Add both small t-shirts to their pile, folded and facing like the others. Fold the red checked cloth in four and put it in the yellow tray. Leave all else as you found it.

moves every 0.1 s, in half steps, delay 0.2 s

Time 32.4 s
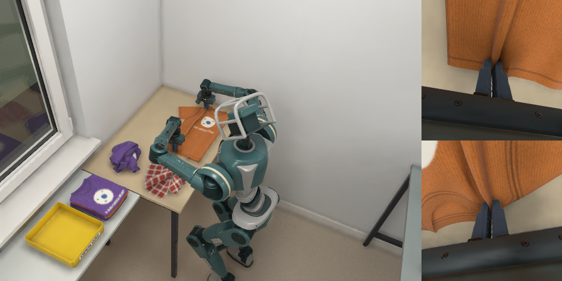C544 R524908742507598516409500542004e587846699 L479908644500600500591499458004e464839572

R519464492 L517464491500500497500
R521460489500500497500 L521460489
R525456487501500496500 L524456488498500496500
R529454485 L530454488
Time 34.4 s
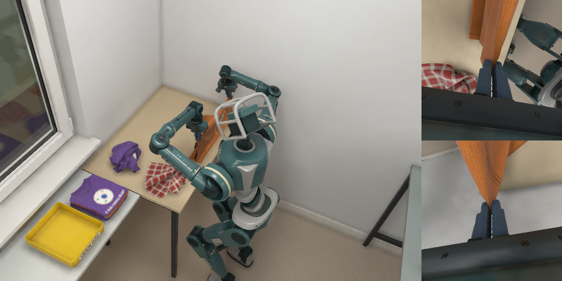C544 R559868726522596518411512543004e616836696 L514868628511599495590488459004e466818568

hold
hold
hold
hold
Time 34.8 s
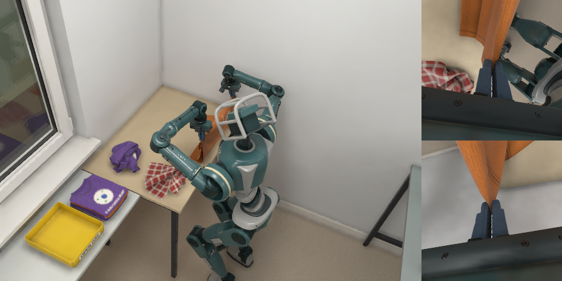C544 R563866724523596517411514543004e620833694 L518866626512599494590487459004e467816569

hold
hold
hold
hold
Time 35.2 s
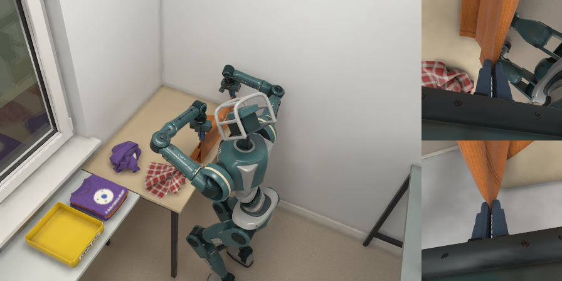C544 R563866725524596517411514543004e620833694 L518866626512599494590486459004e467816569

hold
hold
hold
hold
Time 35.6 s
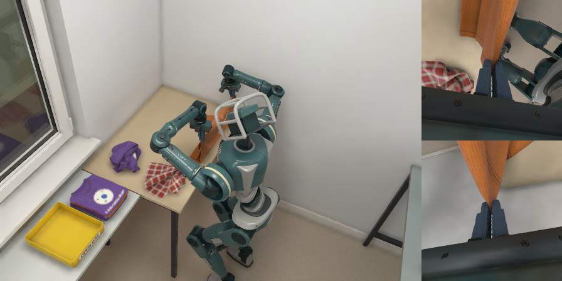C544 R563866725524596517411514543004e620833694 L518866626512599494590486459004e467816569

hold
hold
hold
hold
hold
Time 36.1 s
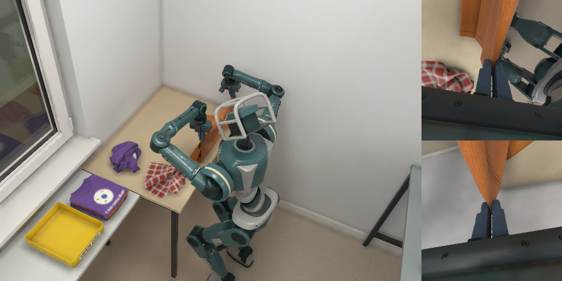C544 R563866725524596517411514543004e620833694 L518866626512599494590486459004e467816569

hold
R492514504501500498500 L492514504498500499500
R483530509500502497500 L483528509498500496500
R477536510 L476536512
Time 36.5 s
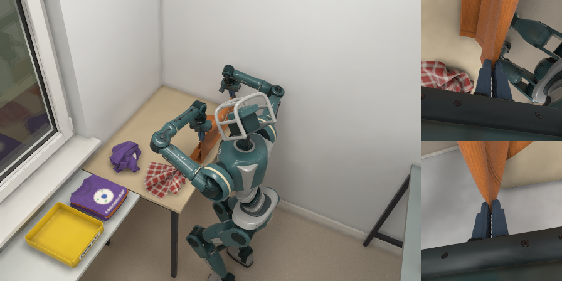C544 R563866725524596517411514543004e620833694 L518866626512599494590486459004e467816569

R477534510500500497500 L477536510500500497500
R477534510500500497500 L478536508500500497500
R477536513500500497500 L474536510498500496500
R475536513500500497500 L473536512
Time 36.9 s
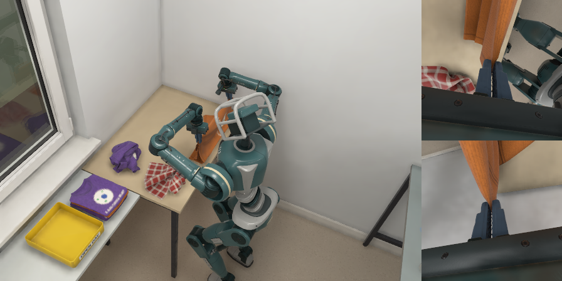C544 R559873726526595517411516544004e616833696 L514873628515599493590484459004e465821569

R476536512498500496500 L474538510500500497500
R475538513 L474538510498500496500e494522498
R473538515500500497500 L473538512498500496500e497516500
R473536515498500496500 L473536515498500496500e499520504
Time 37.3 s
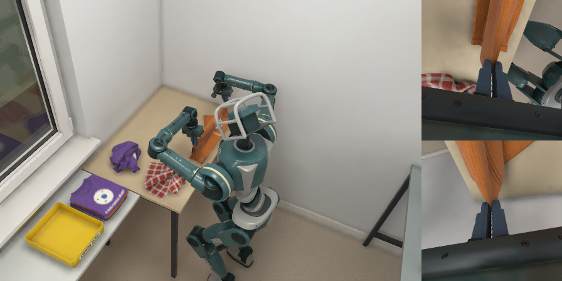C544 R553881729528595516412519544004e610834698 L508881631517598492589481459004e463827568

R472534514498500496500 L472536514
R472534514500500497500 L470534512500500497500
R472532514500500497500 L470532512498500496500
R469530514500502497500 L469528514498500496500
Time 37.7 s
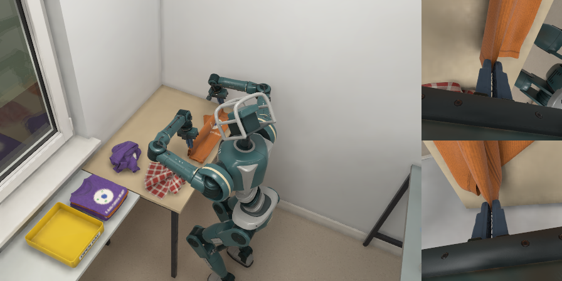C544 R547889732531594514413522544004e602835699 L502889634520598490589478459004e463832569

R468528515500502497500 L468528515500500497500
R467526517498500496500 L468528515500500497500
R468524515e448504498 L468526515500500497500
R468522515500500497500e451504495 L469522514498500496500
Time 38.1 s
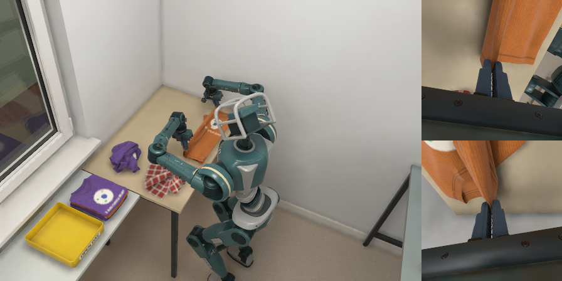C544 R541896735533593513414524544004e592837699 L495895637523597489588475459004e463837570

R471520515500500497500e455508493 L470520512
R472518514500500497500 L472520514
R473514515 L472518514500500500500
R475514513 L475516513
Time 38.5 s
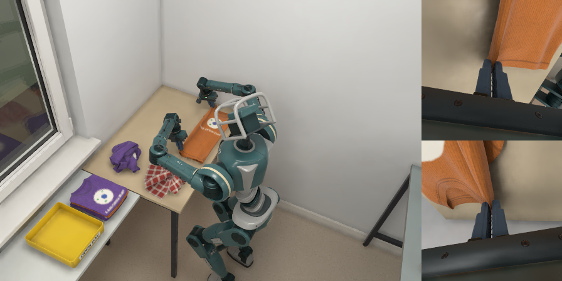C544 R534901738535593512414527544004e581838698 L488901640525596488587472460004e464841572

R476512512 L476514512
R476510512 L477512510
R479508511 L478510508
R487504507 L486506505
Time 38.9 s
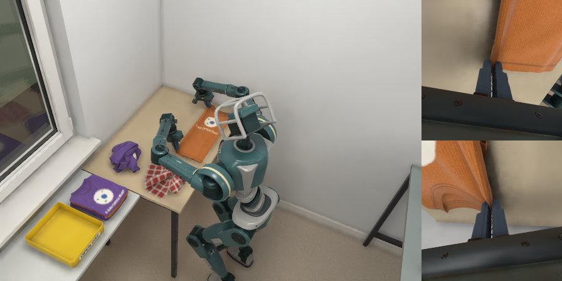C544 R528904741536593511415528544004e572841696 L483904643526596488587472460004e465843574

R496502502
hold
hold
hold
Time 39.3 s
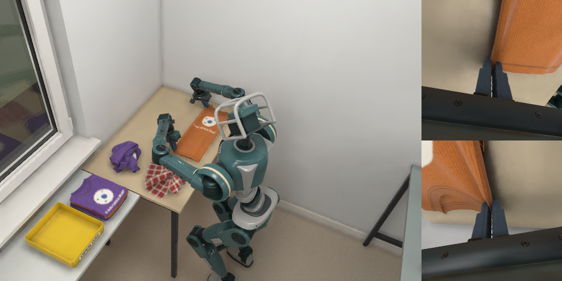C544 R525905743536593511415528544004e567842695 L480906644526596488587472460004e466844575

hold
R500500500500500500520 L500500500500500500520
hold
hold
hold
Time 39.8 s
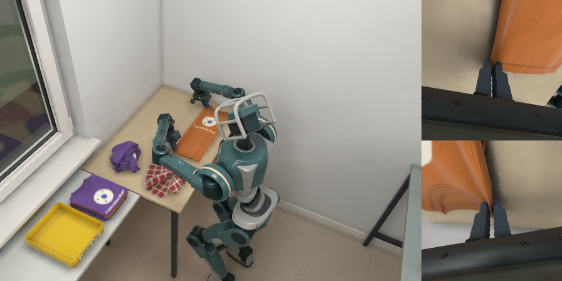C544 R525905742536593512415528544013e567842695 L480906644525596488587472460009e466844575

hold
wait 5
R493476499502500501505 L495476504500500503505
R486454499502498504509 L491454505502500504509e499468502
R484450495502500507500 L489450507504500505500
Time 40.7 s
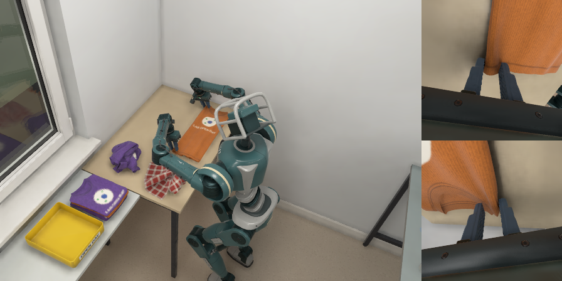C544 R525905742536593512415528544024e567842695 L480906644525596488587472460024e466844575

R489464491502504507500 L488464506504504505500
R494476485504514508500 L488478506503512502500
R497484478504524511505 L488486506504518501505
R502488471503530515500 L488492506506522499500
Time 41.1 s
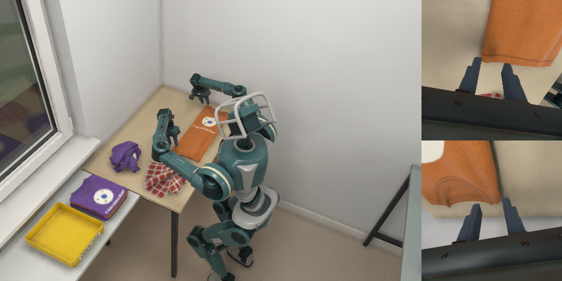C544 R522897742533594513414524544033e569837695 L478897645522597490588475459033e466839575

R505490464503530515500 L488492506506522499500
R508490458505530514500 L488492506504522501500
R508490453505530514505 L488494506506524502505
R512492449503530515500 L488494506507524501500
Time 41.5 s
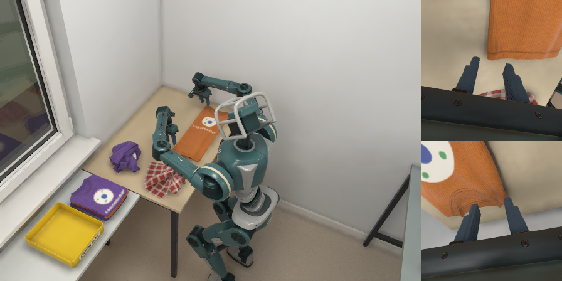C544 R522893735525596510423514562038e577835697 L475894646521597490580478445038e467838576

R515494445503530515500 L488496506506522499500
R515494445503530515500 L488496506504522501500
R515496445503530515504 L489496507504522501504
R515498445503530512500 L488496506507522501500
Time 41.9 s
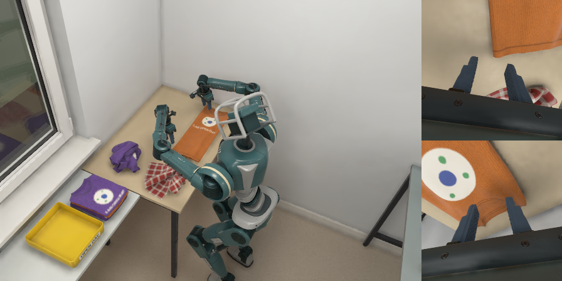C544 R525891726518598509436505576043e589835699 L472893647519598491571480432043e468838577

R516498447503530512500 L488498506507522501500
R514498450502532514500 L486498505504522501500
R513500454502532514503 L489498507504524501503
R512500456500530513500 L489498507507524501500e502494504
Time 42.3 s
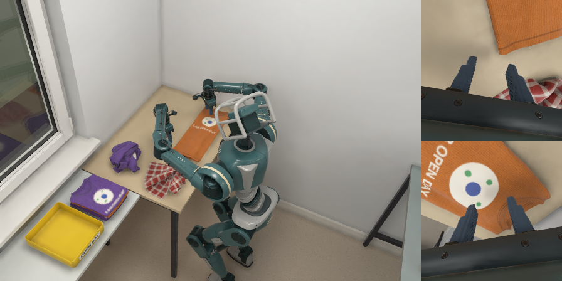C544 R528890713509599509457495590047e599835699 L470892649517598493556484419047e468838578

R512500456499530512500 L488500506507524501500e502492501
R512502456496532512500e529500495 L488498506506522499500
R512502459494532511500 L489498507506522499500
R512502459497532510500 L491498505507524501500
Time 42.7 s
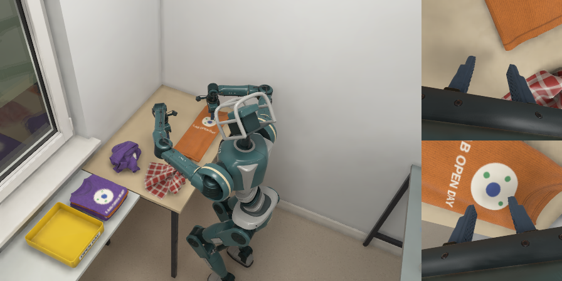C544 R531890704502600509477491597050e606837698 L467892650515599494543487411050e469837579

R512504459497532510503 L489500504507524501503
R512504459496532512500 L488498506507524501500
R513504460496530512503 L488498506506524499500
R513504460497530510500 L491498505506524499500
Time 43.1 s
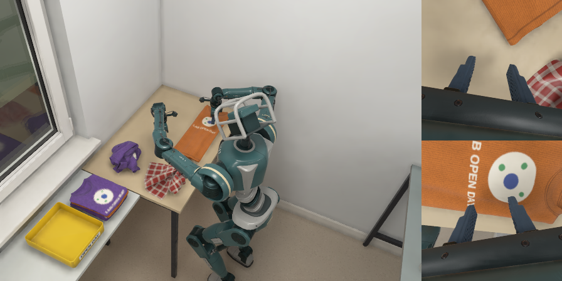C544 R534890694495600507505493600051e612837697 L465891651514599496524492403053e470837579

R512506459497532510500 L491500505507522501500
R512508459497532510500 L489500507507522501500
R512506461497528510500 L489500504506522499500
R510504477498518506500 L495500504503514500500
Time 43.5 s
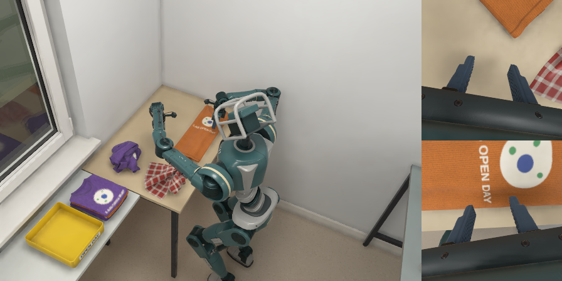C544 R537891685488599507529497596054e617838696 L463891653514599498507497400053e470837580

R503502492
hold
hold
hold
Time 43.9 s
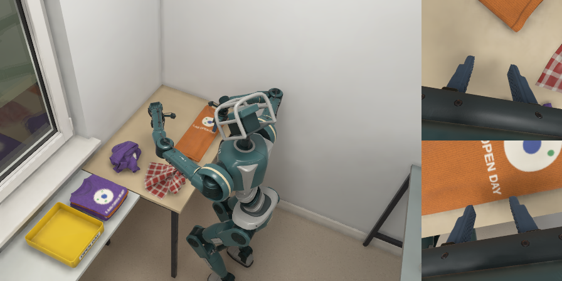C544 R539892680484598508542499591054e620839695 L461891653514599499496500400053e471838580

R496500499 B500499498
R492500497500498500500 B500499496
R491500495 B500500494
R489500494500496500500 B501500492
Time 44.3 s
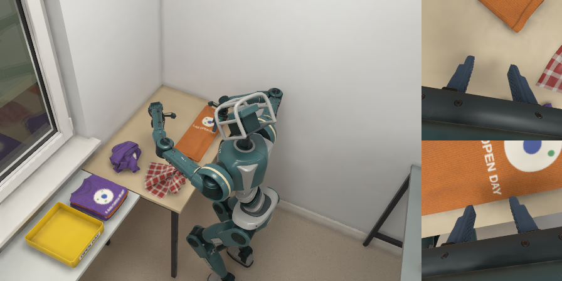C544 R538892680485598508542499591054e620839695 L462891654514599499496500400053e471838581

R485500494500496500500 B501499490
R483500492500496500500 B501499488
R480500490500494500500 B501499486
R478500489500494500500 B501499484
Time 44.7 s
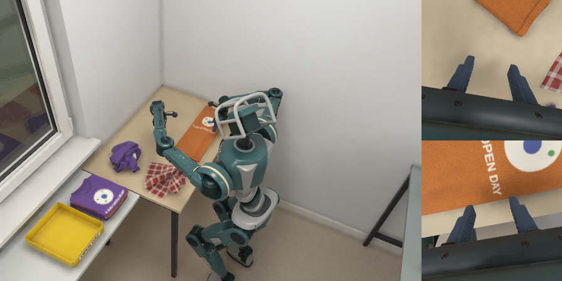C544 R538893680485599508542499591054e620838695 L464891657514599499493500400053e471838583

R475500490500494500500 B502498483
R474500489500492500500 B502498482
R471500486499492502500 B502498480
R469500485499492502500e467488507 B502498479
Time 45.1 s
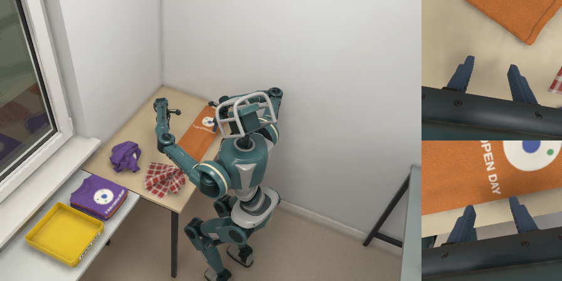C544 R539892680485599508542499591054e620838696 L468891663514599498488500401053e472838589

R469500485500492500500e466490509 B502498478
R467500485500492500500e460494509 B502498477
R468500484500492500500 B502498477
R466500483500490500500 B502498477
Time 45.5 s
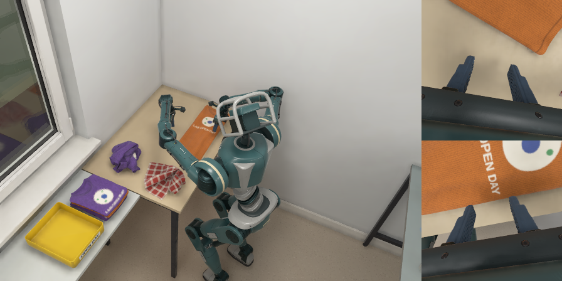C544 R539893680485599507542500591054e621837696 L474891671514599497482500402053e473838596

R466500484500490500500 B502498476
R465500484500490500500 B502498476
R466500483500490500500 B502498476
R466500484500492500500 B502498476
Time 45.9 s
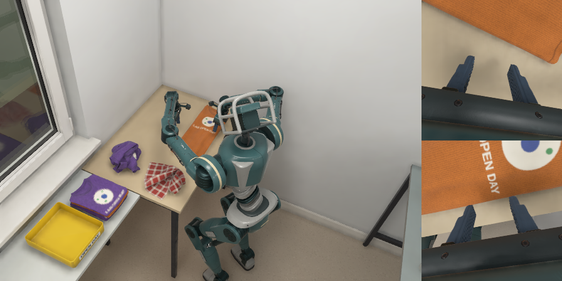C544 R539893680485599507542500591054e621836695 L482891679513599496475500403053e475838604

R467500485502492501500 B502498477
R469500485502492501500 B502498478
R469500485500492500500 B502498479
R471500487499492502500 B502499480
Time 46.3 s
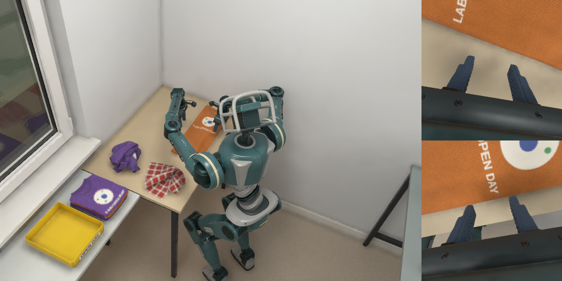C544 R540893680485599508543499590054e621835695 L489891685513599495469500405053e478838613

R472500488499492502500 B502499481
R474498489500492500500 B501498482
R477500488500494500500 B501498483
R480500490500494500500 B501499485
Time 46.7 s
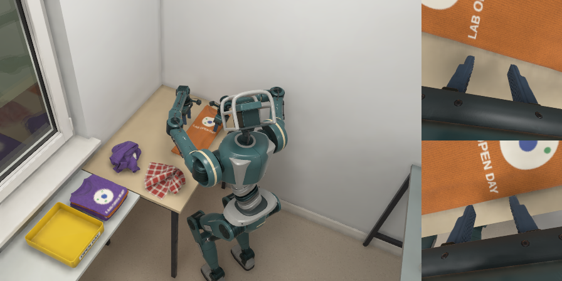C544 R540893680484598508543500590054e622835694 L496891691513599494463500407053e480838619

R481500492 B501499487
R483500493500496500500 B501499489
R487500494 B501499491
R489500495500498500500 B501500493
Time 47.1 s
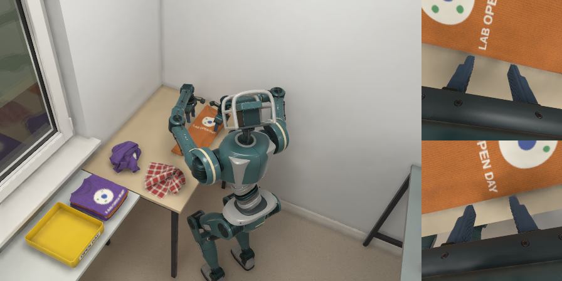C544 R540893680485599508543500590054e623835693 L502891696513599494459500409053e483838624

R493500496500498500500 B501500495
B500500497
R498500500
hold
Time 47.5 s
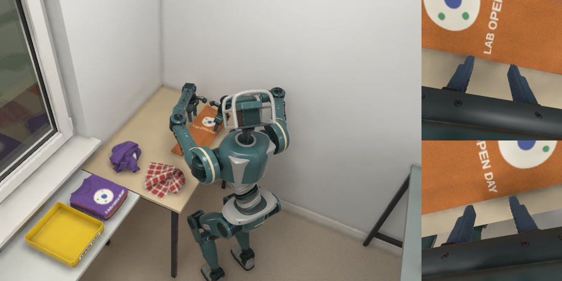C544 R540893680485598508544500590054e623835693 L504891697513599494457500410053e484838627

hold
hold
hold
R495518497 L500520498
R489534495 L499538496
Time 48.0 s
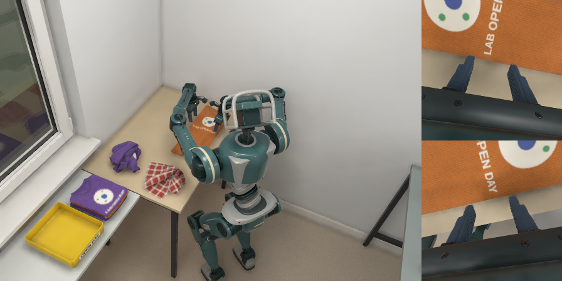C544 R540893680485598508544500590054e623835692 L505891697513599494457500410053e484838627

R487542495499498498500 L500548494501500502500
R489540495 L498544493
R489540495 L500546494
R487538495 L499542496502498500500
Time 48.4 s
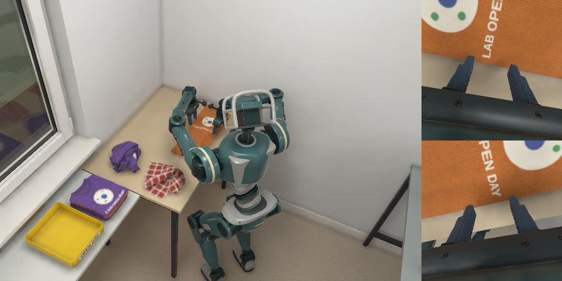C544 R539897680485599508543500590054e620838693 L505896697512599494457500410053e483841626

R493524496 L501526496
L500508498500500500500
R500500500
hold
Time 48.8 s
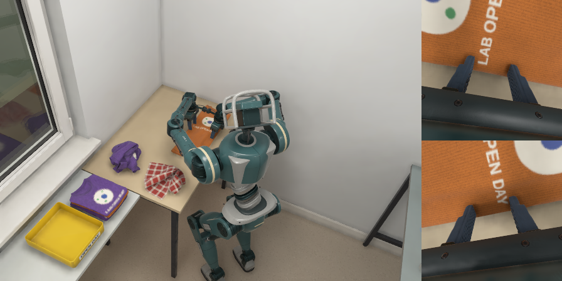C544 R536906679486599507543500590054e617842693 L504906695511599495458500409053e481845625

hold
hold
R500502500 L500502500
R500506500 L500506500
R498508500 L500510500
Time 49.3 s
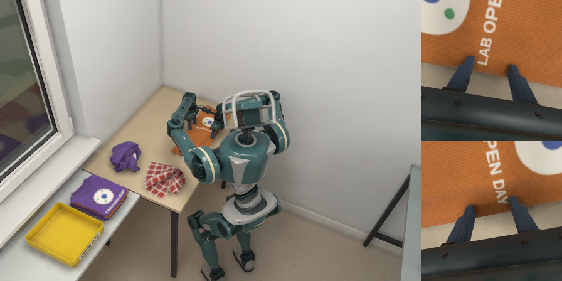C544 R536906679485599507543500590054e617842693 L505906695511599495457500410053e481846625

R498508500 L500510500
R500508500 L500508500
R500508502 L502508500
R500508502 L502508499
